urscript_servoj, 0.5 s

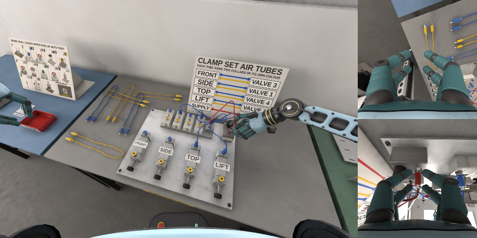R joints 79 76 -101 103 -64 45 26, 472 -256 97, 20 57 -80, -96 29 -4, 17, tips 19 -17 131, 19 17 131, -19 18 131, -19 -18 131. L joints 98 76 -91 67 -85 102 -43, 441 547 235, -8 -12 -99, 83 -56 0, 25, tips 19 20 131, 19 -20 131, -19 -20 131, -19 20 131. Torso joints 758. Base. Head -1 52. Camera 129 0 611, 62 -1 -79, -1 -100 0
servoj([1.3809, 1.3178, -1.7644, 1.7935, -1.1131, 0.7908, 0.4501]) # right
rq_move(215) # right
set_thumb([0.019, -0.017, 0.131]) # right
set_index([0.019, 0.017, 0.131]) # right
set_middle([-0.019, 0.018, 0.131]) # right
set_ring([-0.019, -0.018, 0.131]) # right
servoj([1.7138, 1.3278, -1.5969, 1.1650, -1.4773, 1.7809, -0.7473]) # left
rq_move(199) # left
set_thumb([0.019, 0.020, 0.131]) # left
set_index([0.019, -0.020, 0.131]) # left
set_middle([-0.019, -0.020, 0.131]) # left
set_ring([-0.019, 0.020, 0.131]) # left
set_torso([0.758])
set_base([0.000, 0.000, 0.0000])
set_head([-0.0150, 0.9046])

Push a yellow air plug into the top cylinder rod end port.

servoj([1.4244, 1.3833, -1.7294, 1.8232, -1.0968, 0.8777, 0.4476]) # right
rq_move(207) # right
set_thumb([0.019, -0.019, 0.131]) # right
set_index([0.019, 0.019, 0.131]) # right
set_middle([-0.019, 0.019, 0.131]) # right
set_ring([-0.019, -0.019, 0.131]) # right
servoj([1.7138, 1.3294, -1.5968, 1.1672, -1.4771, 1.7806, -0.7467]) # left
set_index([0.019, -0.020, 0.132]) # left
set_middle([-0.019, -0.020, 0.132]) # left
set_ring([-0.019, 0.021, 0.132]) # left
